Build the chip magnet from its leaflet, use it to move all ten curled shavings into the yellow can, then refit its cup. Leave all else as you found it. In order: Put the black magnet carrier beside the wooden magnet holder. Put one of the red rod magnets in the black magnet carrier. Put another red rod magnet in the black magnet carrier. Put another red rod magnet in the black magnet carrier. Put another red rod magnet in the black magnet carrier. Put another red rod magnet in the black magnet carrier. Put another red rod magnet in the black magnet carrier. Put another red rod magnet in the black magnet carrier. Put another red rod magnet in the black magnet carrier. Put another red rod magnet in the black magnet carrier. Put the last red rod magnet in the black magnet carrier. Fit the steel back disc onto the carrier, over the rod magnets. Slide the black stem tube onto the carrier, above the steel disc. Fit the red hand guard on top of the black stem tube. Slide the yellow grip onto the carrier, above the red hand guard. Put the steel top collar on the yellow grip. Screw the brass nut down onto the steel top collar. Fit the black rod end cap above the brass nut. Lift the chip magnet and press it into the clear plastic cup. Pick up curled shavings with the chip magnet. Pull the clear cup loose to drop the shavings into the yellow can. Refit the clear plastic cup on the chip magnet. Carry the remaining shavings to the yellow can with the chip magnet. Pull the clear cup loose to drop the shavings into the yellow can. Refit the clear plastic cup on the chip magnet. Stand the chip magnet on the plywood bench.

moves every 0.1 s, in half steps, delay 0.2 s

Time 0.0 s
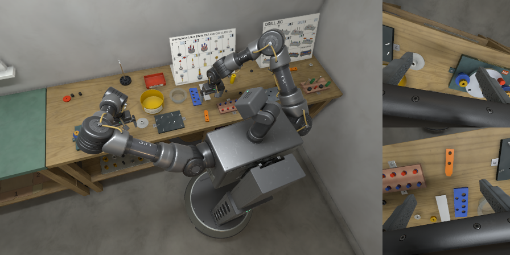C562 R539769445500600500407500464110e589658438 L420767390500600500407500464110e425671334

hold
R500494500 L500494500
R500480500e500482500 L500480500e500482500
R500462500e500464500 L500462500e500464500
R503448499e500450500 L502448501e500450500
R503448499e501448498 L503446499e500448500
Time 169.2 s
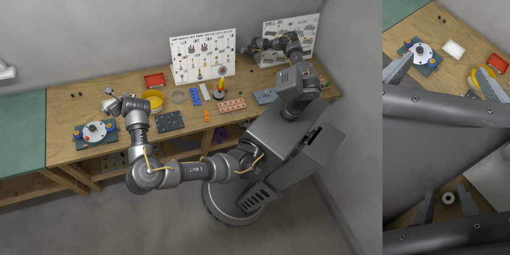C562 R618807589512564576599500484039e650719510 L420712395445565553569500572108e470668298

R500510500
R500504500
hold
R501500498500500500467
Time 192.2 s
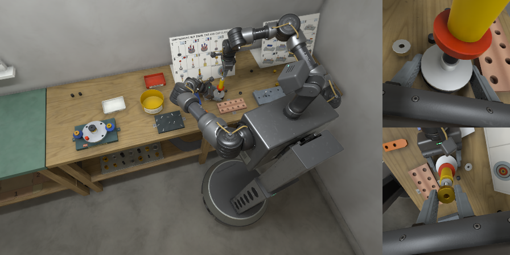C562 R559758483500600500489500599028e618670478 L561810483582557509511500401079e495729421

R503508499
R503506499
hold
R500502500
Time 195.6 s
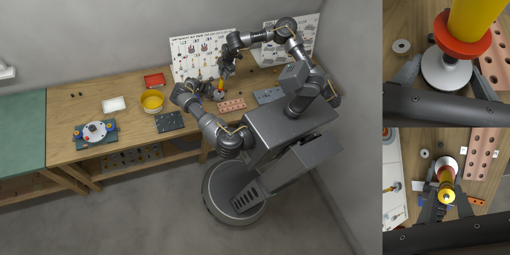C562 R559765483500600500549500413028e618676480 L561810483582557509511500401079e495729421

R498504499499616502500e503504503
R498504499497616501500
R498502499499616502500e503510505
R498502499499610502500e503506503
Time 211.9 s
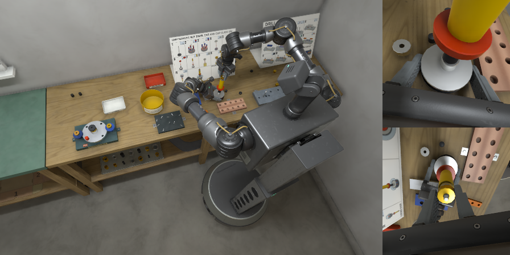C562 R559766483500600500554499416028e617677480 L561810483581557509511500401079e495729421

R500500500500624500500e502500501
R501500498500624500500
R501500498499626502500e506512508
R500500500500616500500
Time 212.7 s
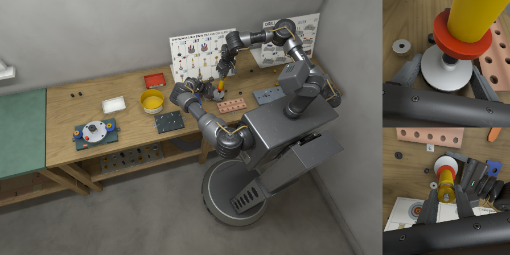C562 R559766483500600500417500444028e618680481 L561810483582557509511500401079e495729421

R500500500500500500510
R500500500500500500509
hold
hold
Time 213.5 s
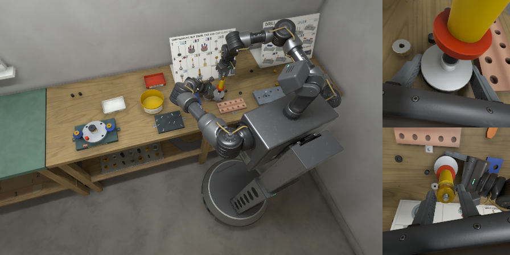C562 R559766483500600500416500445037e618680481 L561810483581557509511500401079e495729421

R500498500499386502500
R500500500500384500500
R500498500500382500500
R501500498502382501500
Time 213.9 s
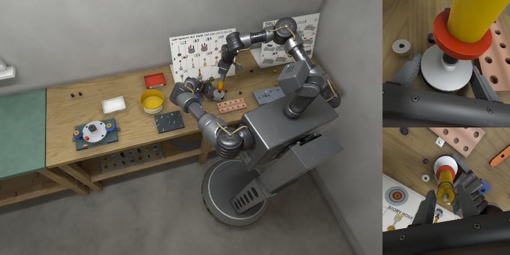C562 R559766483500600499465499406037e618676480 L561810483581557509511500401079e495729421

R500498500499382502500e497468484
R501500498500384500500
R500498500500384500500
R501500498502384501500
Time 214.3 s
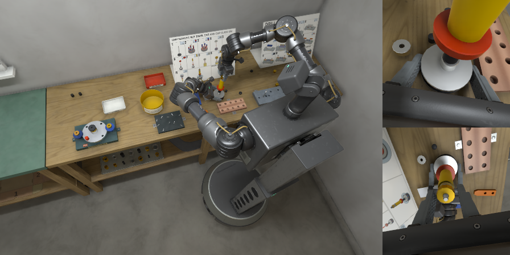C562 R559766483500600499541499409037e617672478 L561810483581557509511500401079e495729421

R500498500501384503500
R500500500500386500500
R500498500500384500500e493488489
R500500500500384500500e499496497
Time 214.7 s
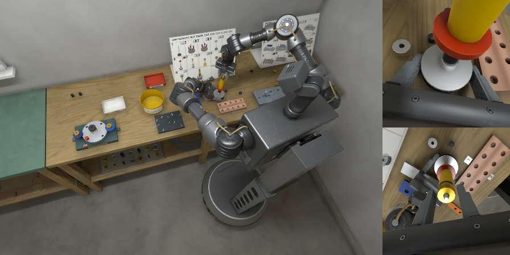C562 R559766482500600500593500463037e615667474 L561810483581557509511500401079e495729421

R500498500500384500500
R502500501500384500500e502500501
R501498498502384501500e503502503
R501500498499384502500
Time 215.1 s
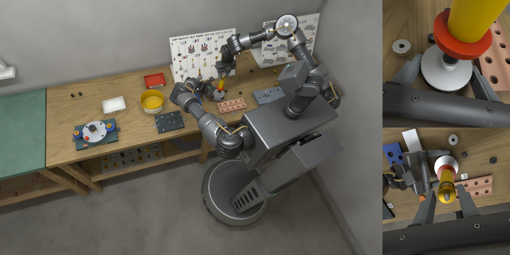C562 R559766483501600500593500538037e614665473 L561810483581557509511500401079e496729421

R500500500500384500500e502500501
R502500501500384500500
R498500499500384500500e503504503
R500498500502384501500
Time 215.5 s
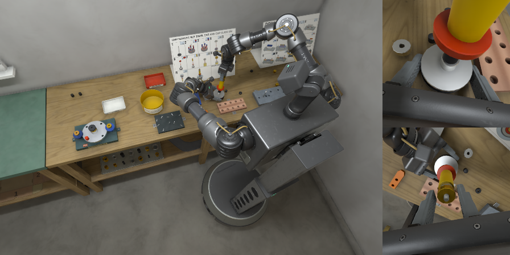C562 R559766482500600500540500592037e614665473 L561810483581557509511500401079e495729421

R501500498499384502500e502500501
R502498501500382500500e502498501
R501500498500384500500e501502503
R500500500500384500500e501502503
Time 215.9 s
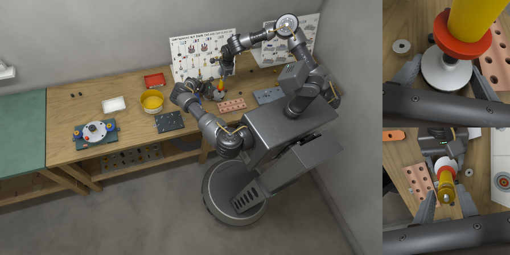C562 R559766483500600500466500594037e614665472 L561810483581557509511500401079e495729421

R501500498500384500500e500500500
R500498500500384500500e502500501
R500498500500384500500
R500500500500410500500
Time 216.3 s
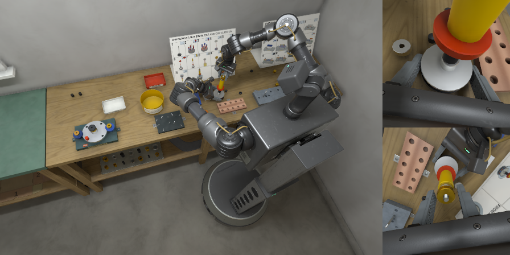C562 R559766483500600500410500544037e615665473 L561810483581557509511500401079e496729421

R501500498500450500500
hold
R501498498500498500463
hold
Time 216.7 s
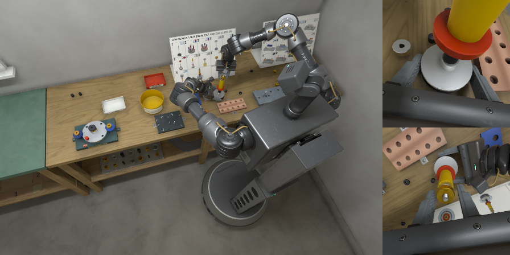C562 R559766483500600500400500495037e614664472 L561810483581557509511500401079e496729421

hold
R500500500
hold
R500500500500528500500
R500500500500572500500
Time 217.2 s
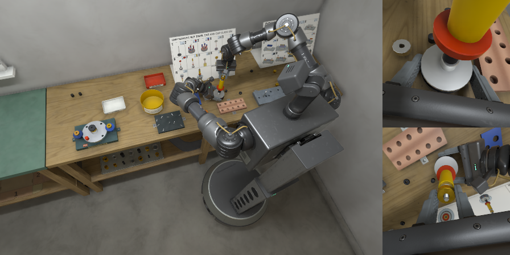C562 R559766483500600500400500495028e614664471 L561810483581557509511500401079e495729421

R500500500500610500500
R500500500500624500500
R500500500500626500500
R501500498500624500500
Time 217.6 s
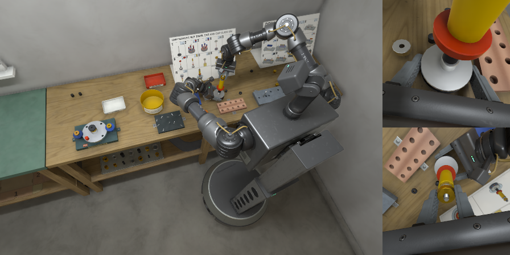C562 R559766483500600500406500533028e615666473 L561809483582557509511500401079e495729421

R501500498500624500500
R501500498500624500500
R500500500500626500500
R501500498500626500500
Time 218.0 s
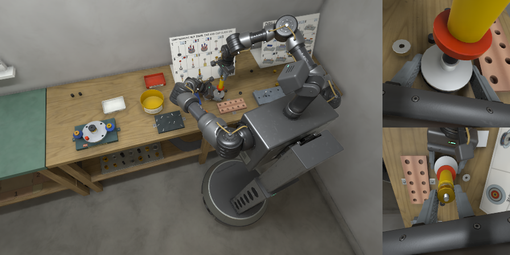C562 R559766483500600500460500592028e616671477 L561810483582557509511500401079e495729421

R501500498499626502500e505518510
R501500498497626501500e503508505
R501500498497626501500e502500501
R501500498498624499500e500502500
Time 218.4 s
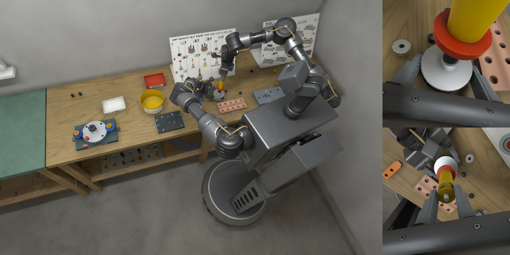C562 R559766483500600501540499592028e617677480 L561810483581557509511500401079e495729421

R499500497498624499500e501496498
R499500497497624501500
R501500498499626502500e501502503
R501500498499624502500e504506506
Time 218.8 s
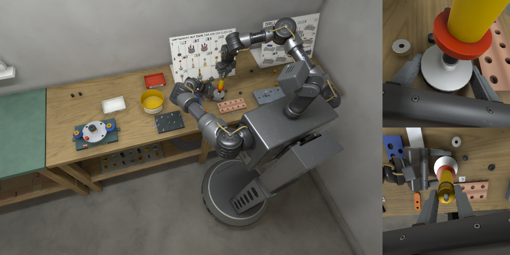C562 R559766483501600500595499533028e617677480 L561810483581557509511500401079e495729421

R500500500497626501500e502498501
R498500499499626502500e503504503
R498500499499624502500e502498501
R498500499499626502500e503504503
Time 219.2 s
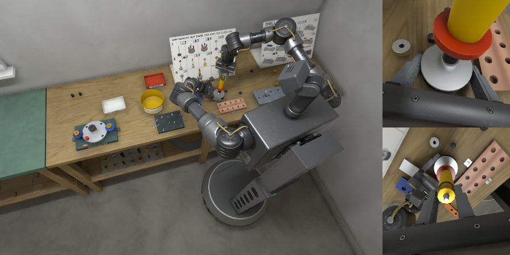C562 R559766483501600500588499452028e617677480 L561810483581558509511500401079e495729421

R500500500499624502500e504498501
R500500500499626502500
R500500500499626502500e503502503
R498500499500626500500
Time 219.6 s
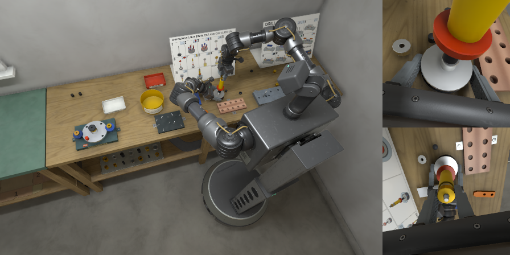C562 R559766483500600500525500403028e617677480 L561810483581557509511500401079e495729421

R499500497500624500500e500498500
R499500497500626500500e503504503
R500502500499596502500
R500502500499554502500
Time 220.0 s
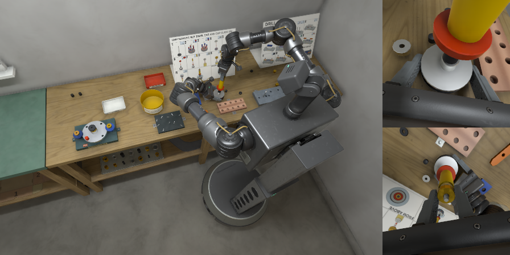C562 R559766483500600500446500416028e617678480 L561810483582557509511500401079e495729421

hold
hold
R501500498500498500510
R500500500500498500509
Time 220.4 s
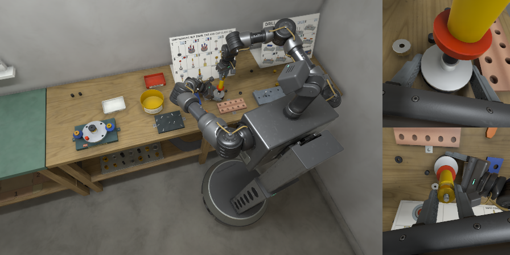C562 R559766483500600500415500447028e618679481 L561810483581557509511500401079e495729421

R500500500
R500500500499472502500
R501500498499430502500
R501498498502396501500e499474489
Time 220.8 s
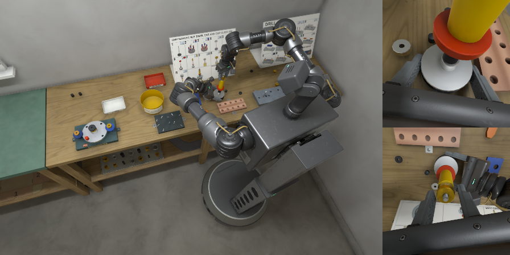C562 R559766483500600500415500447037e618679481 L561810483581558509511500401079e495729421

R501498498502384501500
R500498500500382500500
R500500500500380500500e494472486
R500500500500380500500
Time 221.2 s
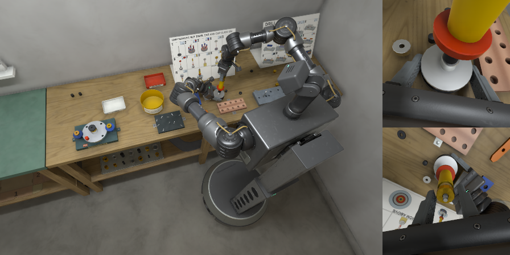C562 R559766482500600500457500410037e618675479 L561810483581557509511500401079e495729421

R501498498500382500500
R501498498500380500500e493474483
R502498501502382501500
R502500501502382501500e492470479
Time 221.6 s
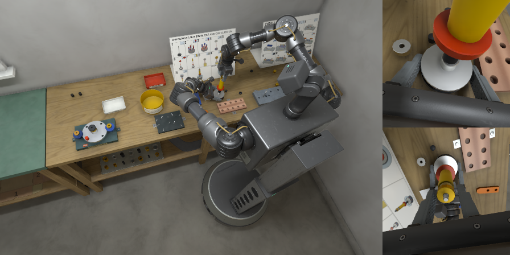C562 R559766482500600499534499406037e616671477 L561810483581558509511500401079e495729421

R500500500500380500500e494484487
R500500500500380500500e497494495
R500498500499382502500e502498501
R502500501499384502500e503502503
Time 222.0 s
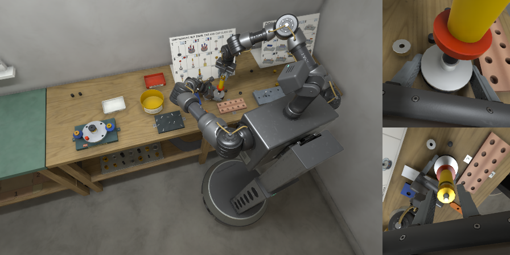C562 R559766482500600500591500458037e614666473 L561810483581557509511500401079e495729421

R502498501500382500500e500500500
R500500500502380501500e500500500
R500500500502382501500e498500499
R501500498500380500500e500500500
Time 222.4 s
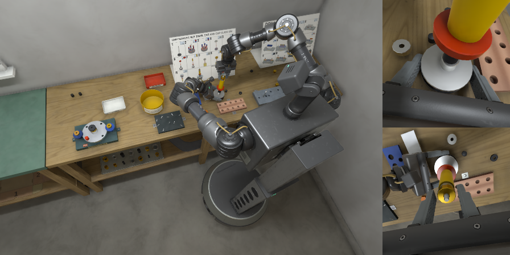C562 R559766483500600499594500534037e615666473 L561810483581558509511500401079e495729421

R501498498500382500500e500500500
R500498500500380500500e501498498
R500500500500380500500e502500501
R500500500500380500500e502500501
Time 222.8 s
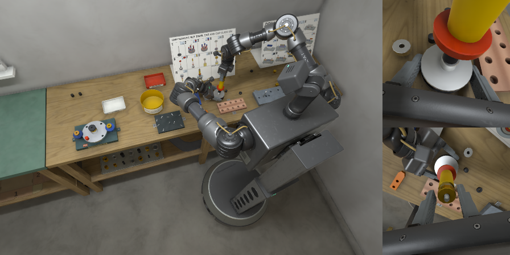C562 R559766482500600500543500590037e615666473 L561810483581557509511500401079e495729421

R501500498500380500500
R500500500500408500500e497494495
R500498500500450500500
hold
